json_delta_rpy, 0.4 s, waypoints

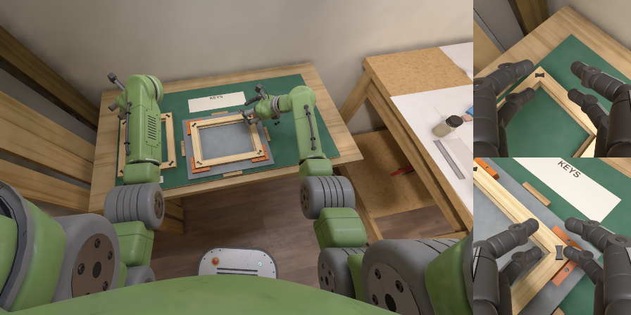R 656 -7 76, 37 64 -67, 87 -50 1, 27, tips 18 -22 147, 18 22 147, -18 21 146, -18 -21 146. L 605 427 144, 38 63 -68, 85 -53 -1, 40, tips 18 28 147, 18 -28 147, -18 -28 147, -18 28 147. Base. Head 3 62. Camera 99 4 738, 47 2 -88, 5 -100 0

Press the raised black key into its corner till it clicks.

{"right": {"position": {"x": -10.0, "y": 5.1, "z": -10.1}, "rotation": {"roll": 0.4, "pitch": 0.6, "yaw": 0.0}, "index": {"index_x": 0.0, "index_y": -0.2, "index_z": 0.0}, "middle": {"middle_x": 0.0, "middle_y": 0.3, "middle_z": -0.3}, "ring": {"ring_x": 0.0, "ring_y": -0.1, "ring_z": -0.1}}, "left": {"position": {"x": -0.1, "y": 0.0, "z": 0.1}, "thumb": {"thumb_x": 0.0, "thumb_y": -0.1, "thumb_z": 0.0}, "index": {"index_x": 0.0, "index_y": 0.2, "index_z": 0.0}, "middle": {"middle_x": 0.0, "middle_y": -0.4, "middle_z": 0.2}, "ring": {"ring_x": 0.0, "ring_y": -0.3, "ring_z": 0.0}}, "base": {"forward": 0.1, "left": -0.1, "turn_left": 0.0}}
